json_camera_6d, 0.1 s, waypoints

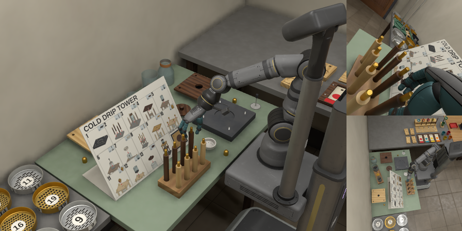R 67 65 1630, -4 79 61, -94 19 -30, 34, tips 13 16 105, 21 62 106, 6 63 105. Base. Camera 1237, -1 -77 -63
{"arm": {"position": [0.067, 0.065, 1.630], "rotation": [0.349, 0.586, -0.732, -0.936, 0.186, -0.297], "gripper": 0.034, "thumb": [0.013, 0.016, 0.105], "index": [0.021, 0.062, 0.106], "middle": [0.006, 0.063, 0.105]}, "base": [0.000, 0.000, 0.000]}

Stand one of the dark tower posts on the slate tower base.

{"arm": {"position": [0.067, 0.072, 1.637], "rotation": [0.349, 0.586, -0.731, -0.936, 0.185, -0.298], "gripper": 0.031, "thumb": [0.014, 0.021, 0.105], "index": [0.019, 0.057, 0.106], "middle": [0.005, 0.058, 0.105]}, "base": [-0.001, 0.000, 0.000]}
